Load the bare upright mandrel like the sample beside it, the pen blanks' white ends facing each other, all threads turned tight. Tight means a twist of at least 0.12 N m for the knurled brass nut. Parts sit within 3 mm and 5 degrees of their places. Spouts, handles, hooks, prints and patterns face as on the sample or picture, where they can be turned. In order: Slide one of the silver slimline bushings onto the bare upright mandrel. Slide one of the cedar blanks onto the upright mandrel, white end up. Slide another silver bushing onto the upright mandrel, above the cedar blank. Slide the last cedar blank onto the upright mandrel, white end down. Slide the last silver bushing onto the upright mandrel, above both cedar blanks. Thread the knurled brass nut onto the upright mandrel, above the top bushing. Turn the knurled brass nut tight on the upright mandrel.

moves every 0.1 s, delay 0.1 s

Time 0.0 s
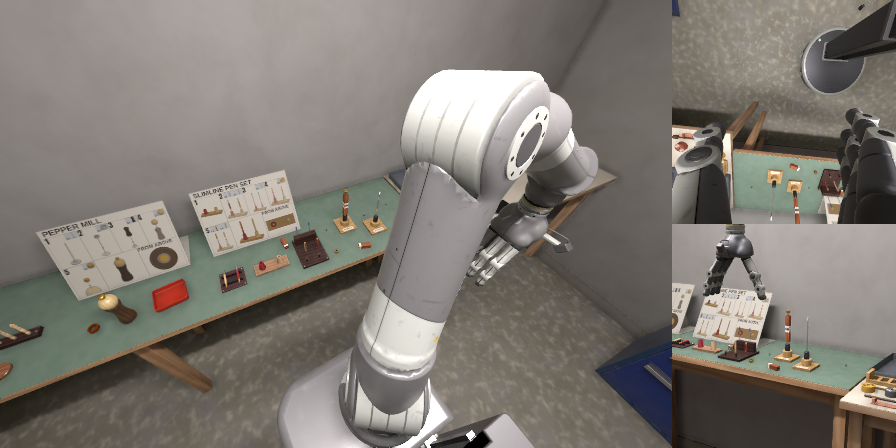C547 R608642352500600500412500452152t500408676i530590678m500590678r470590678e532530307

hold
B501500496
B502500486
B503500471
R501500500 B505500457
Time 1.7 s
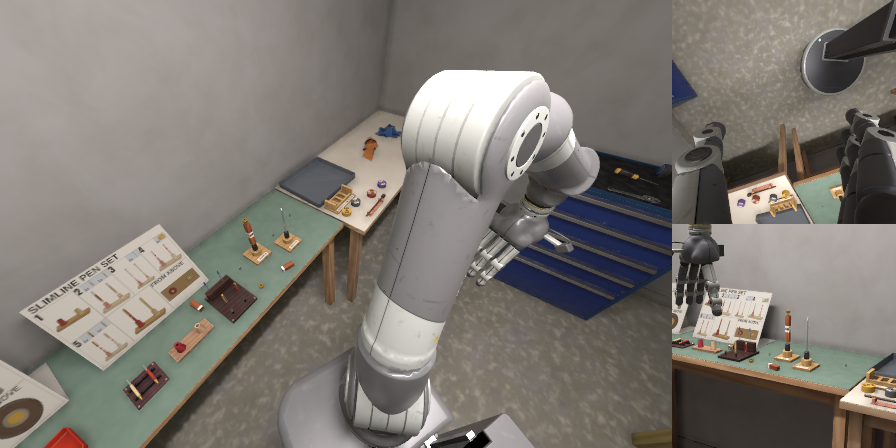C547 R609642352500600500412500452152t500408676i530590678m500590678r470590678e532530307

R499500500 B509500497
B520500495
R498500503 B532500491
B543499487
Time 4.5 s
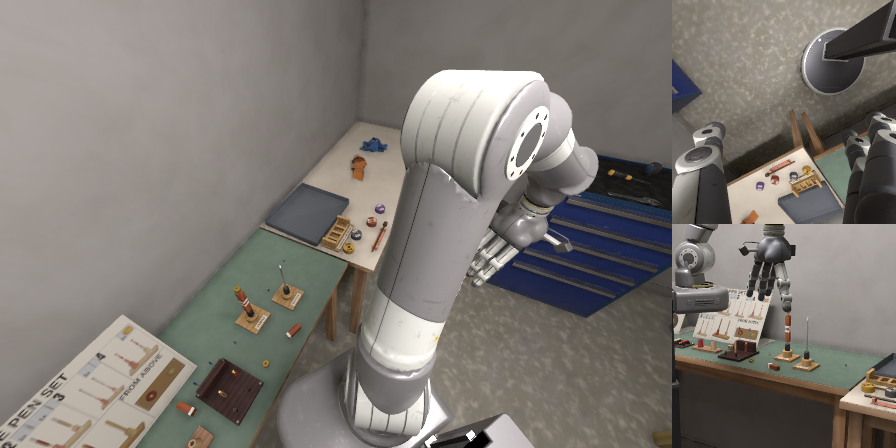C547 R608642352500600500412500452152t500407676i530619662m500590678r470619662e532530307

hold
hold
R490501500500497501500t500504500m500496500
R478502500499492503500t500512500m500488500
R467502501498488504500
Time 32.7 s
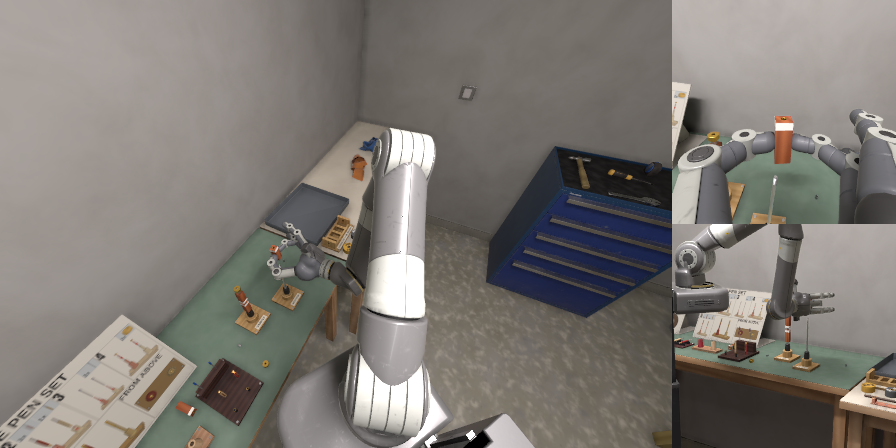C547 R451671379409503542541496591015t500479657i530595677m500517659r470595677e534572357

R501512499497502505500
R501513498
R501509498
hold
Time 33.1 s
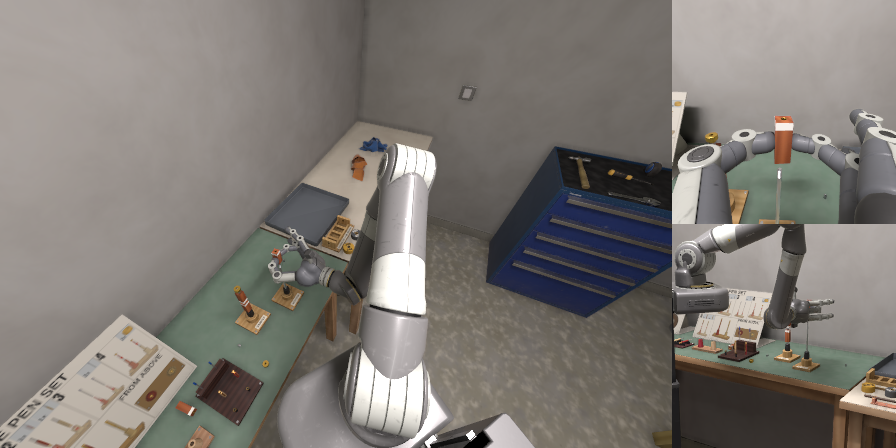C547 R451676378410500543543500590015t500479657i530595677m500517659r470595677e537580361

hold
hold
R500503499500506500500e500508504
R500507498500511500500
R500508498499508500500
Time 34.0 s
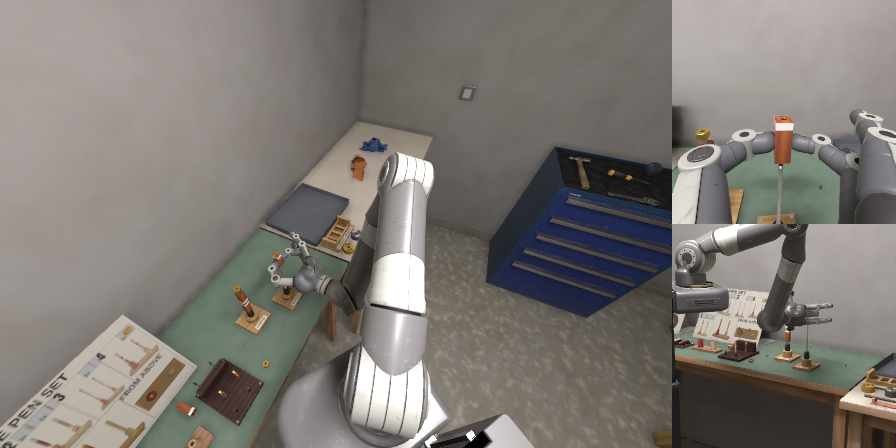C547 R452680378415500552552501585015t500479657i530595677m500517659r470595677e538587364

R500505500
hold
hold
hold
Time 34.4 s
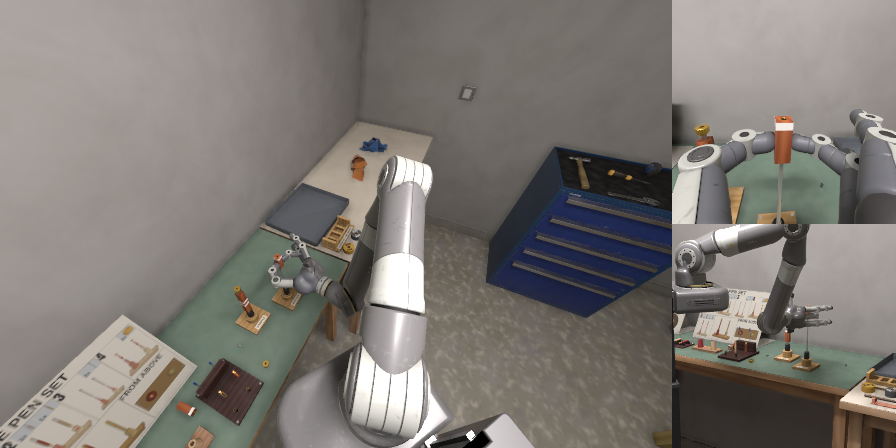C547 R452681378415500552552501585015t500479657i530595677m500517659r470595677e538589364

R500509500
R500520500
R500531500e496532510
R500537500
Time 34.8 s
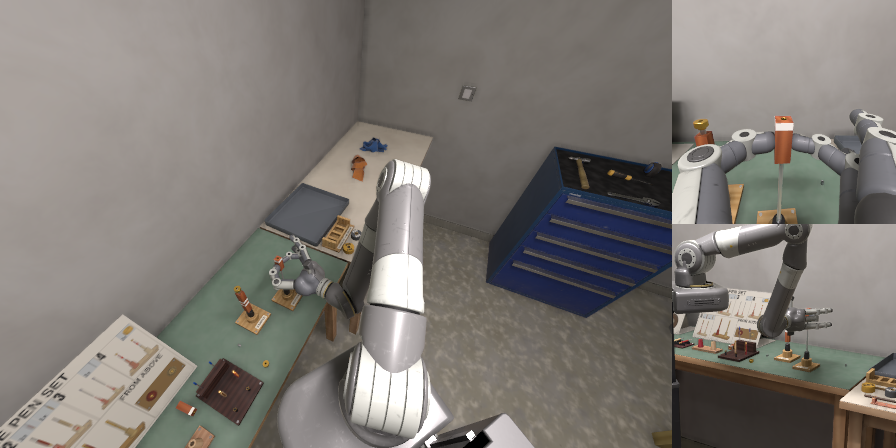C547 R452687378415500552552501585015t500479657i530595677m500517659r470595677e538597367

R500541500
R500541500
R500540500e496541504
R500538500e495537503
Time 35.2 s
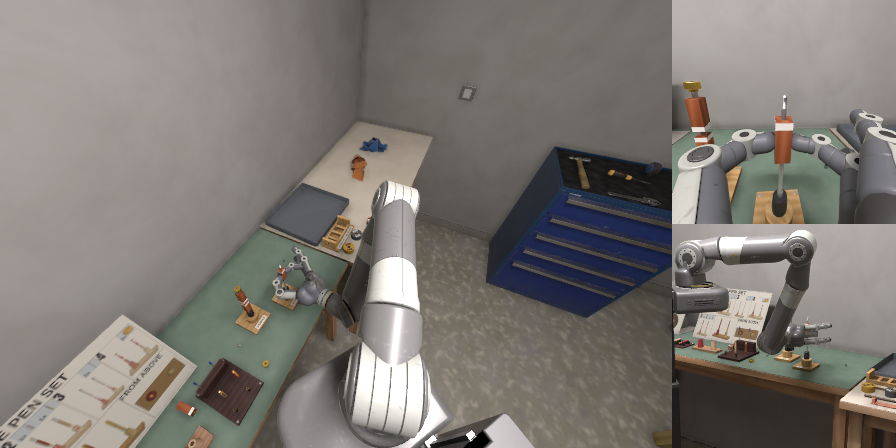C547 R452705378415500552552501585015t500479657i530595677m500517659r470595677e537616370

R500527500e495524501
R500514500
R500507500500501499500
R500504500
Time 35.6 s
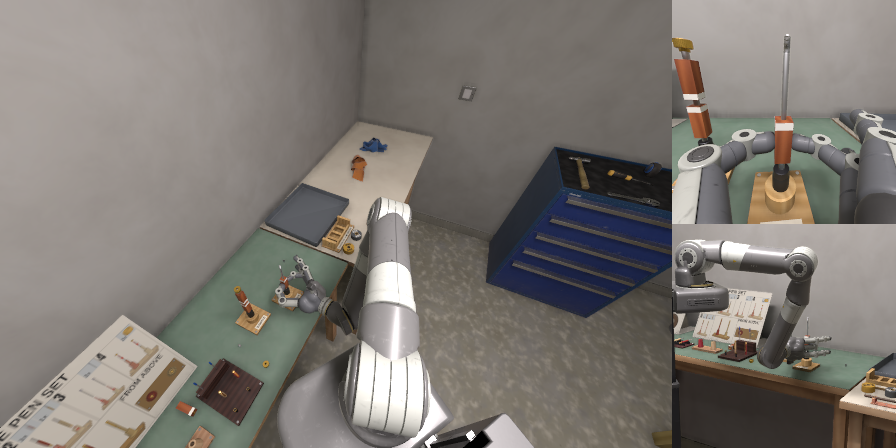C547 R452716378415500552552501585015t500479657i530595677m500517659r470595677e536625370

hold
hold
Rt500504498m500494498
Rt500501499m500498499
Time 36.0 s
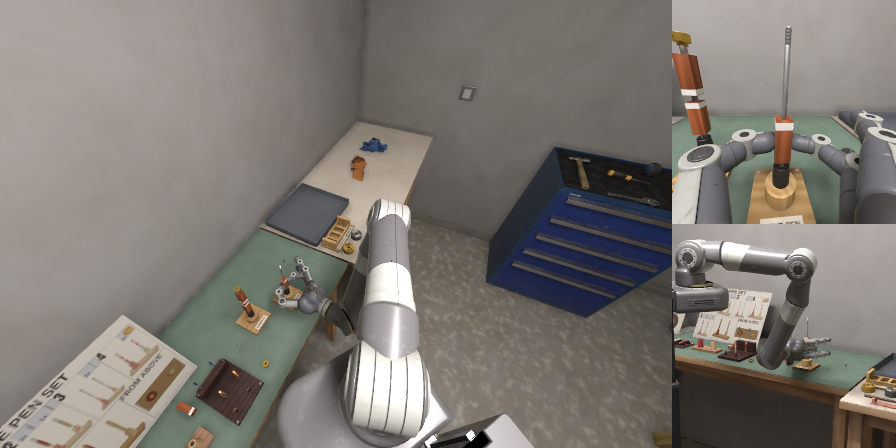C547 R452716378415500553553500585015t500479657i530595677m500517659r470595677e536625370

Rt500499500m500501500
Rt500498500m500502500
Rt500497500m500503500
Rt500495500m500504500
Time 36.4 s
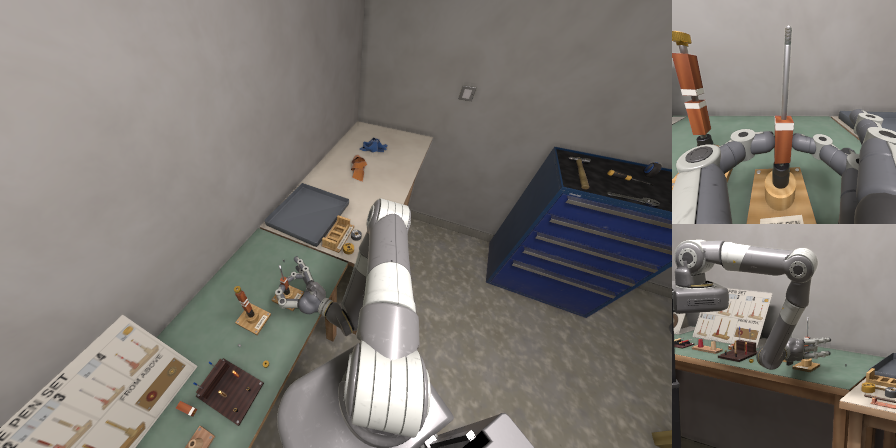C547 R452716378415501553553500585019t500477657i530595677m500519660r470595677e536625370

Rt500495500i500515492m500505500r500515492
R500500500t500497500i500520488r500520488
Ri500521487m500503500r500521487
Rt500500501i500516489r500516489
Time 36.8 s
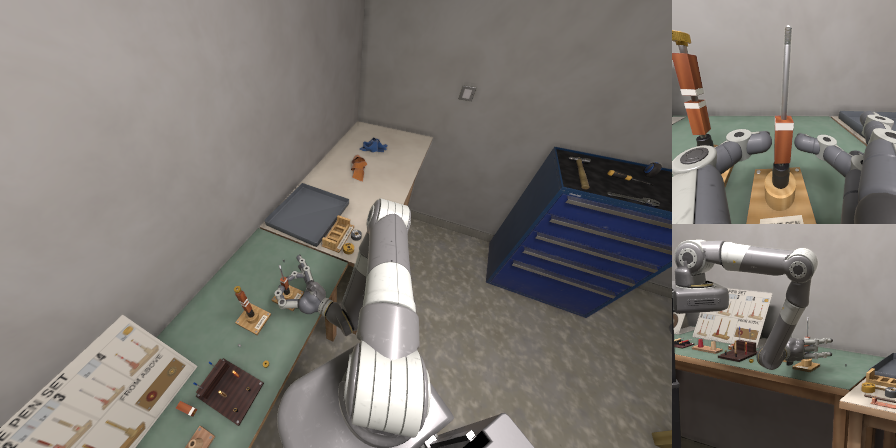C547 R452716378415501553553500585028t500473657i530612667m500524660r470612667e536625370

Ri500512491r500512491
hold
Ri500504497r500504497
hold
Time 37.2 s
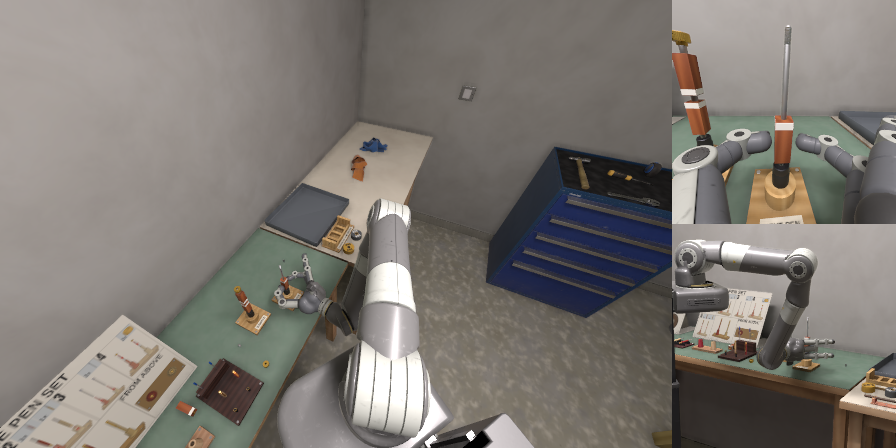C547 R452716378415501553553500585028t500473658i530623659m500525660r470623659e536625370

hold
R507499496501500499500
R514497490502499498500i500501499r500501499
R518494484506498496500
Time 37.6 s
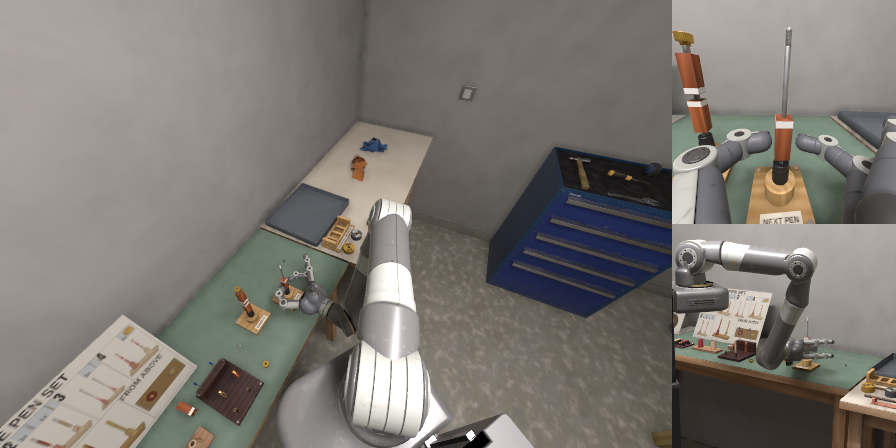C547 R455716376415501553553498585028t500473658i530624657m500525660r470624657e538624370

R517492479511498493500
R512491477514498490500
R506491478515497490500
R500491480515497490500e484492502
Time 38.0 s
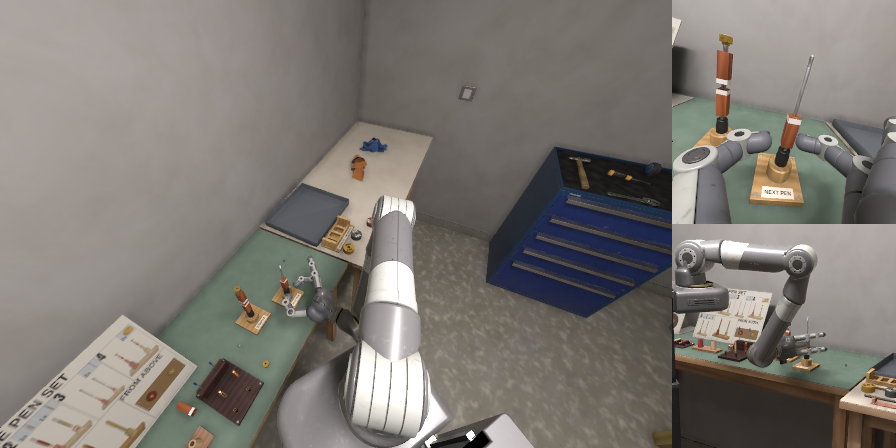C547 R460712366413503550548475584028t500473658i530625657m500525660r470625657e537620370

R497492481515497490500
R492492482516497490500
R490492482516497491500
R487493482516497491500
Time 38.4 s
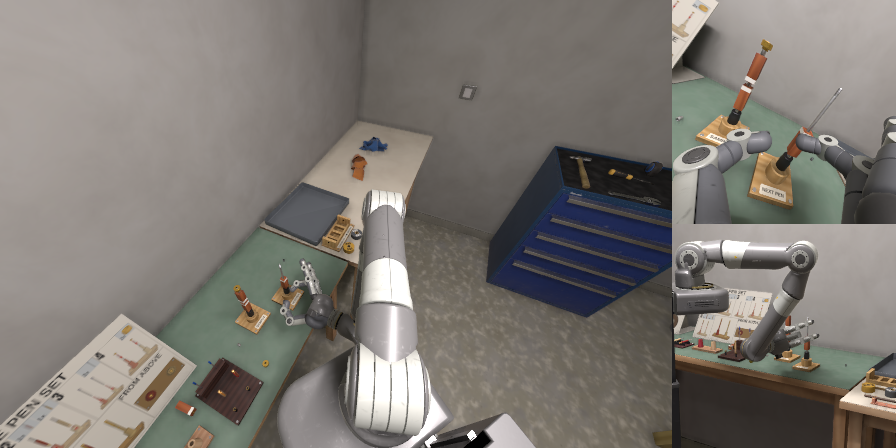C547 R457707358412505547538448577028t500473658i530625657m500525660r470625657e529616371

R484493482516497491500
R480493483516496492500e472498501
R478494483516496492500e471500500
R474494482516497492500e470501499
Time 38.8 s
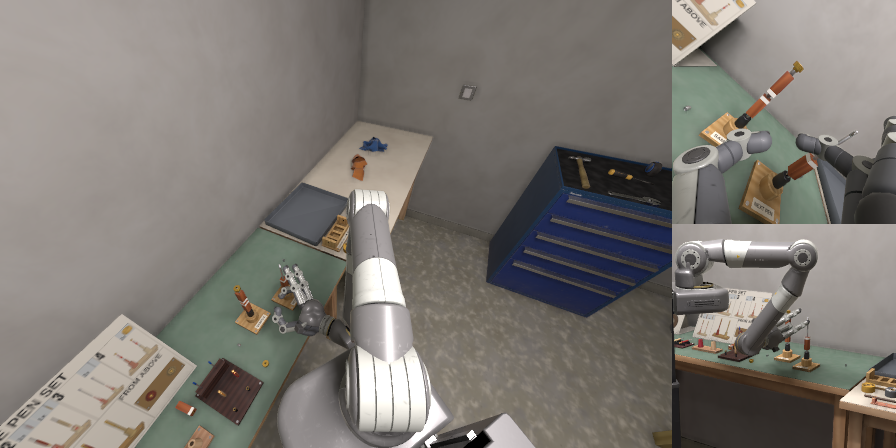C547 R449705350410506544526426562028t500473658i530625657m500525660r470625657e518617371

R471495482516497492500e467500498
R466496482515496491500e462497495
R462496482515496491500e460493494
R459498482514496491500e457492491
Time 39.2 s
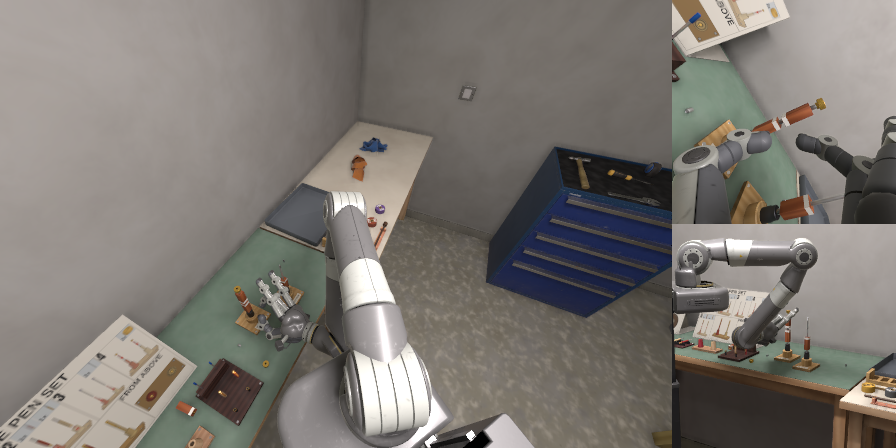C547 R434703342409508540512411543028t500473658i530625657m500525660r470625657e502616369

R457499483512496491500e454489487
R455501484510495489500
R455504485508495486500
R459506487504496484500
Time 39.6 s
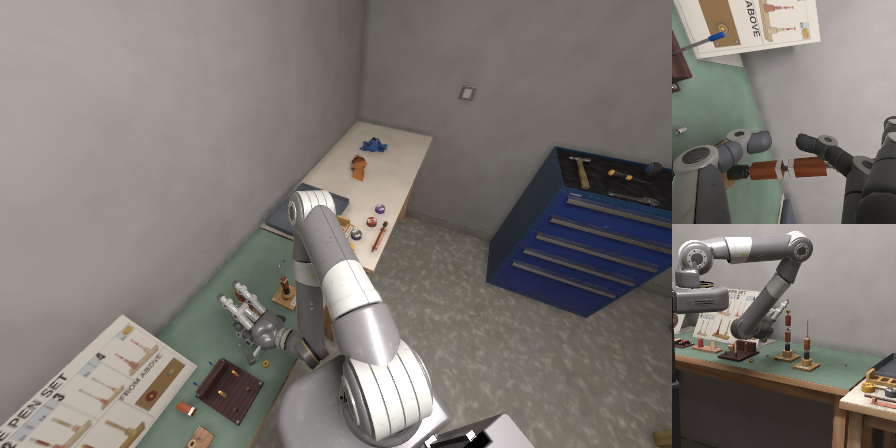C547 R414704335408517535493404528028t500473658i530625657m500525660r470625657e480608362

R465508489501497482500
R474509492499497481500
R480509494497497481500
R487509496495497481500
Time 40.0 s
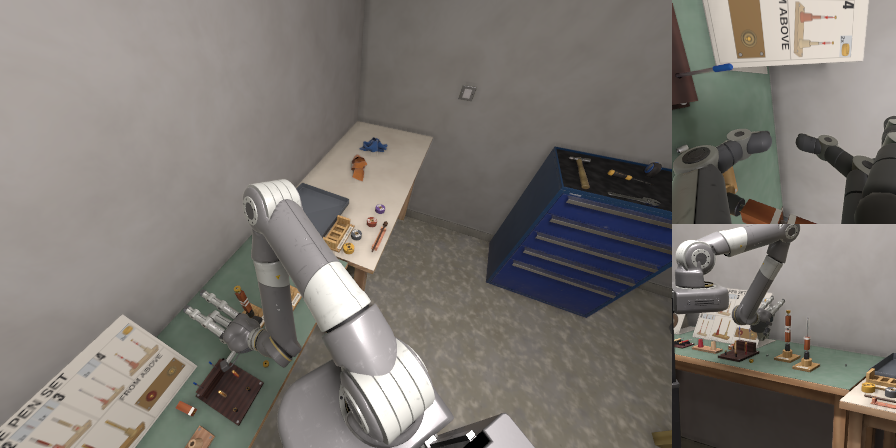C547 R402709332414542531466410528028t500473658i530625657m500525660r470625657e464588347

R492509497494498482500
R496510498494498482500
R498511499493498481500
R501511499493498481500
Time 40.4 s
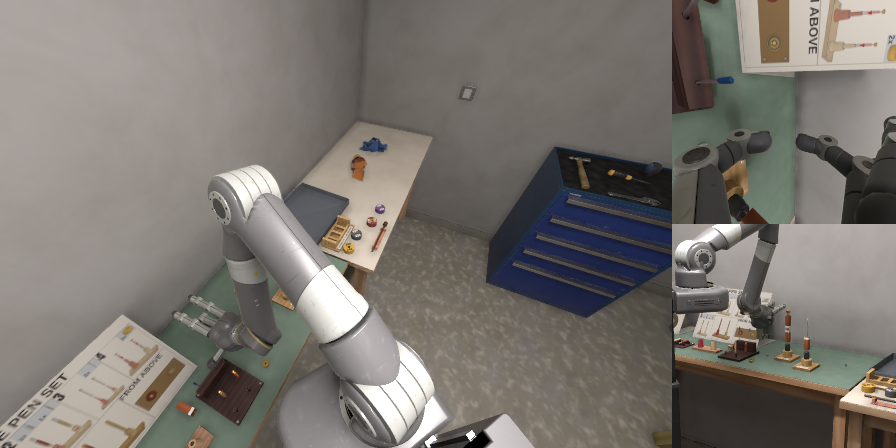C547 R399714330428565523443425534028t500473658i530625657m500525660r470625657e461572334

R504512500492498482500
R506512500491498482500
R508512501491499482500
R510513500491499482500
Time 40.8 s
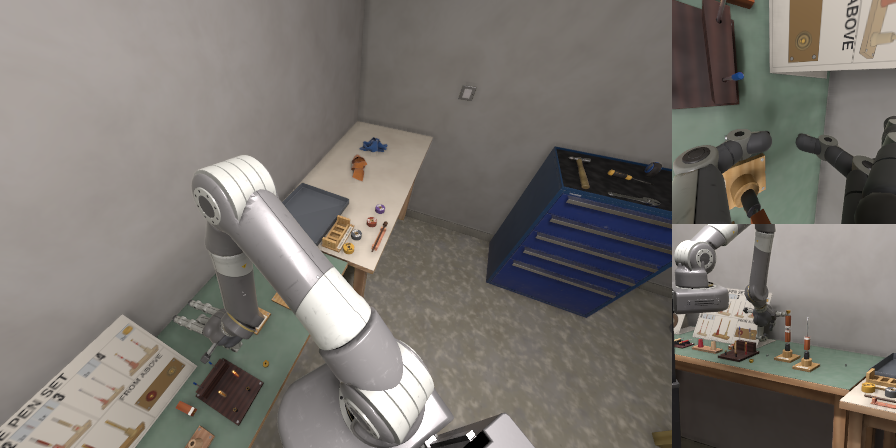C547 R402720330447584512425447540028t500473658i530625657m500525660r470625657e461565328

R512515500491499483500
R514517501491499483500
R516519501490499483500
R517520501490499485500
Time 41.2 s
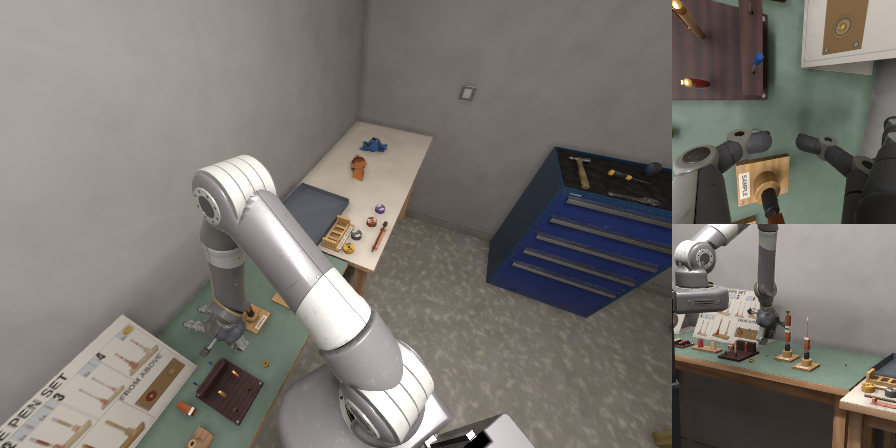C547 R408727330470595498414474544028t500473658i530625657m500525660r470625657e461568330

R517520502492499487500
R513519501494500491500
R508517500496500495500
R504510500
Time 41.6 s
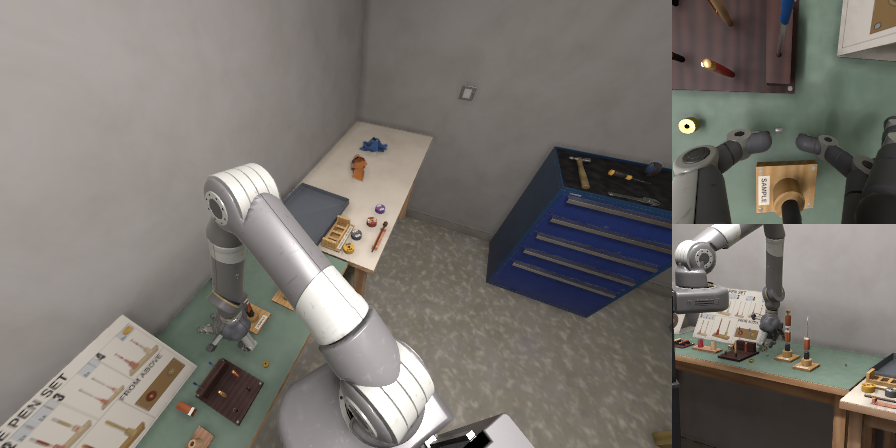C547 R415736330484598488411491545028t500473658i530625657m500525660r470625657e460576336

R501503500500500499500
hold
hold
R500505500t500504500m500496500
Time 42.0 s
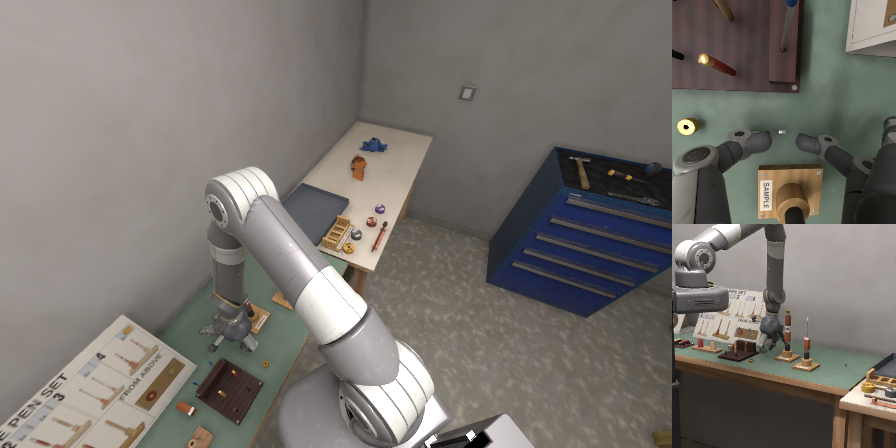C547 R414737330485598488411492545028t500473658i530625657m500525660r470625657e460576336

R500510500t500502499i500499501m500498499r500499501
R499511500t500503498i500495504m500495498r500495504
R499509500t500499500i500500501m500499500r500500501
R501507500t500501499i500498502m500496499r500498502
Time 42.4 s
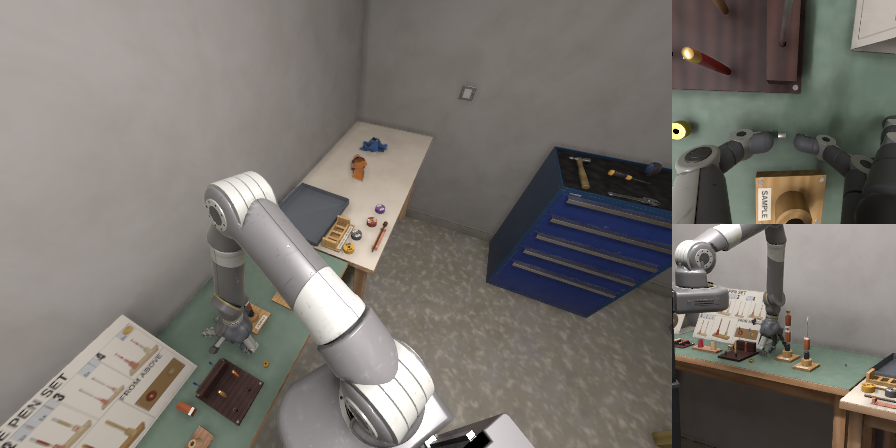C547 R414741330485598488411492545022t500475657i530622659m500521659r470622659e458580336

R501505501t500501501i500503498m500499501r500503498
R500503500t500501500i500501499m500498500r500501499
Rt500503499i500497503m500495498r500497503
Rt500506498i500492506m500491496r500492506
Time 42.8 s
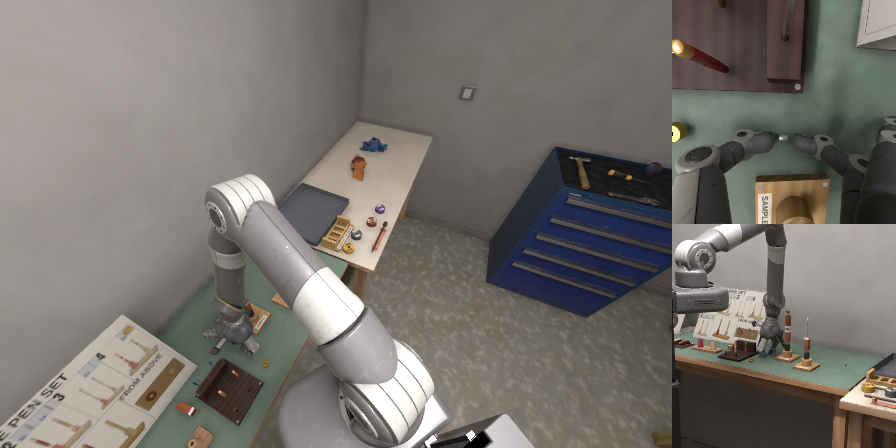C547 R414742330485598488411492545019t500476657i530622660m500519659r470622660e457581337

Ri500491507m500492497r500491507
Rt500502502i500505495m500500503r500505495
Rt500502502m500500504
Rt500502502m500499503
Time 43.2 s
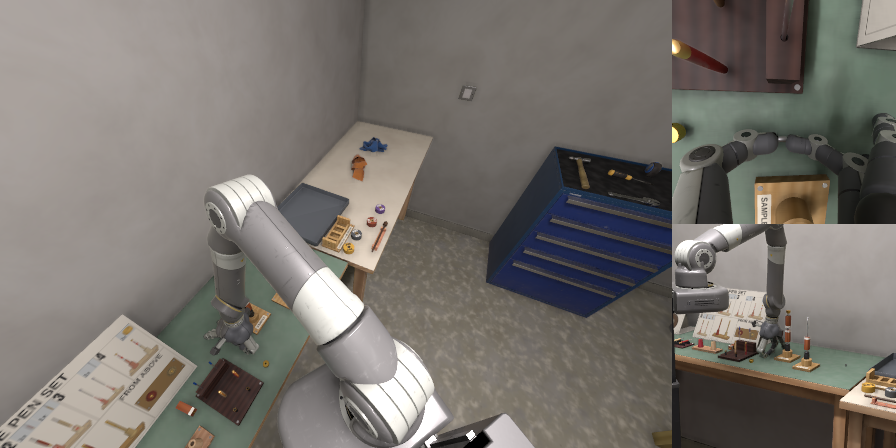C547 R414742330485598488411492545009t500481657i530622659m500514660r470622659e457581337

Rt500503501m500496501
Rt500504501m500495500
Rt500500501m500499500
Rt500501500i500497503m500497498r500497503
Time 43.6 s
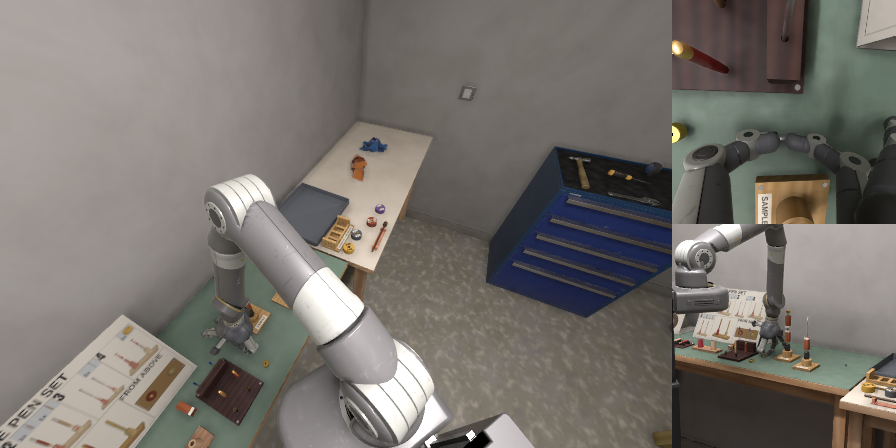C547 R414742330485598488411492545005t500483658i530625657m500512661r470625657e457581337

Rt500501499i500495505r500494505
Rt500502499i500493506m500496498r500493506
R500498500i500492506r500492506
R500496501i500493506r500492506
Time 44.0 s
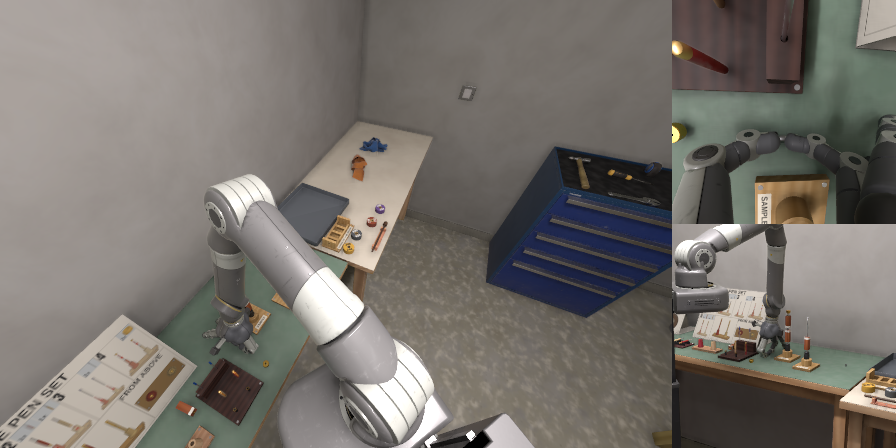C547 R414742330485598488411492545004t500483657i530618663m500510659r470618662e458581337

R497494502t500502499i500492506r500492506
R492493503501500499500t500503499i500492505r500493505
R486495506504500498500i500498501r500493505
R481496509505500498500t500502499i500505496r500496503
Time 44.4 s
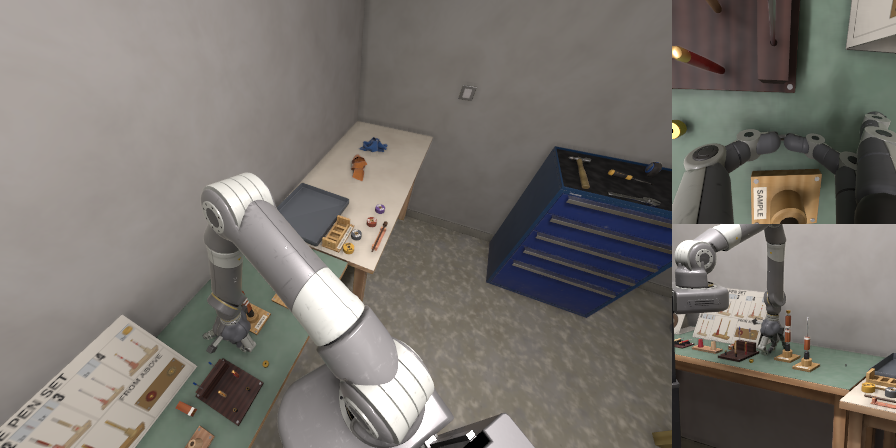C547 R411739332486599491411492545003t500484658i530606672m500510660r470609669e455579333

R475497512506500497500i500510493m500498499r500499501
R470498516506500497500r500501499
R467500518506500498500r500502498
R467501520505500498500
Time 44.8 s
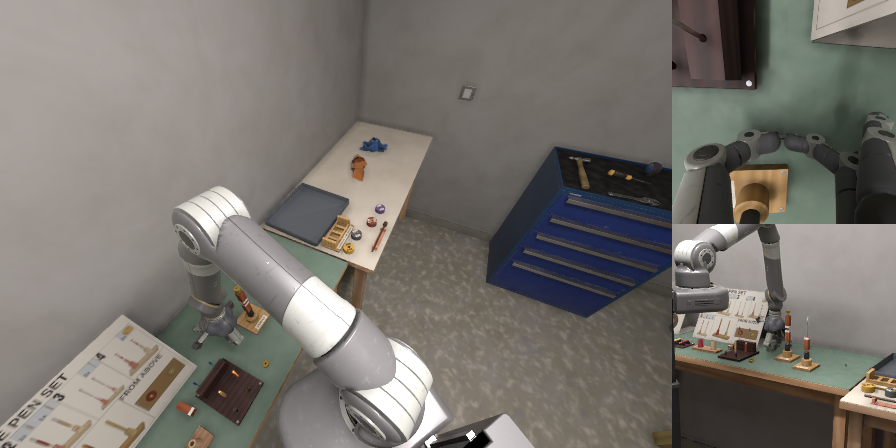C547 R398739339490599499411491544003t500484658i530613667m500510660r470608669e447581324

R471503518504500498500
R476504515503500499500
R484506510502500500500
R491506507
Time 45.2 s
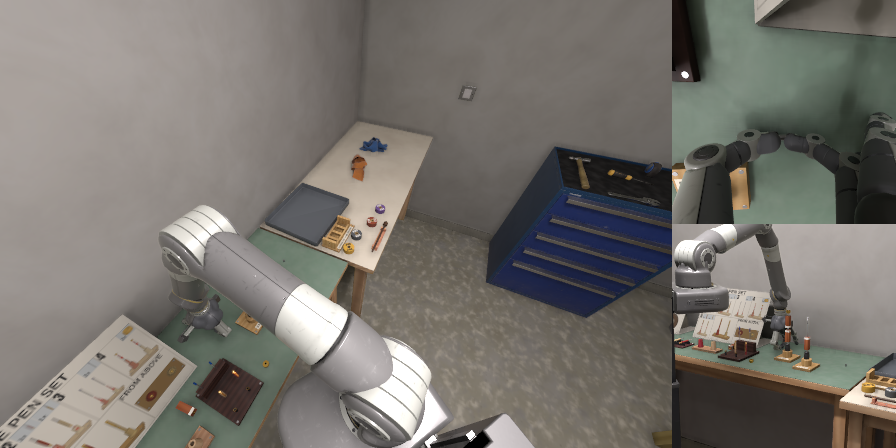C547 R388741346492600503411492544003t500484658i530614666m500510660r470610668e442589321

R496505503501500500500
R498503501
hold
hold
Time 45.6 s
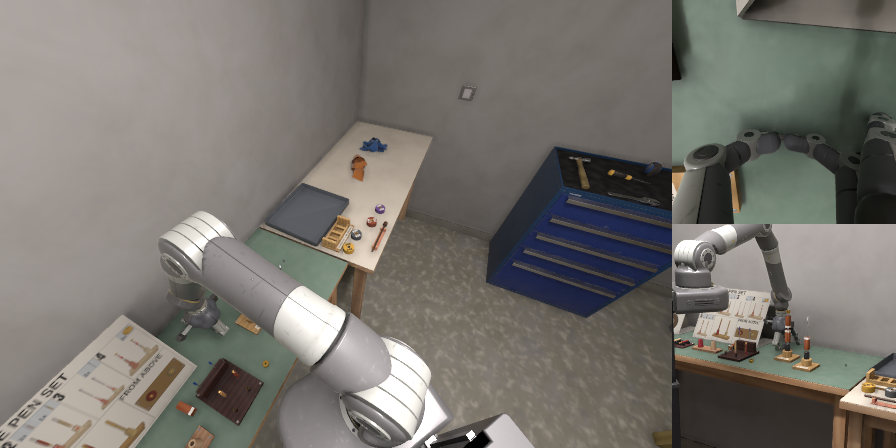C547 R386742347492600504411492544003t500484657i530614666m500511659r470610668e441590321

hold
R501501500m500498500
R501500500t500501500i500501499m500499500
R501499500t500499500i500501500m500501500
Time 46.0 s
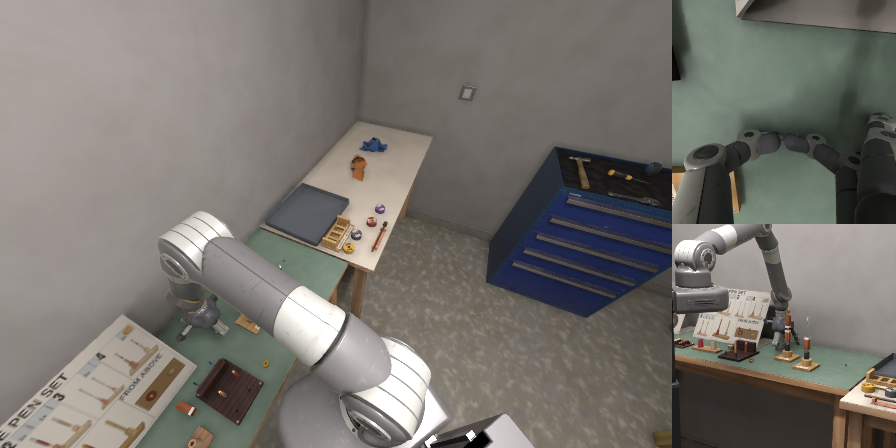C547 R386742347492600504411492544003t500484657i530613667m500511660r470610668e441590321

R501499500t500497500m500502500
R501496500498504496500t500496500i500501499m500504500
R500493501496512492500t500494500i500506496m500508500r500507496
R499495501496526495500t500496500i500508494m500508500r500510493
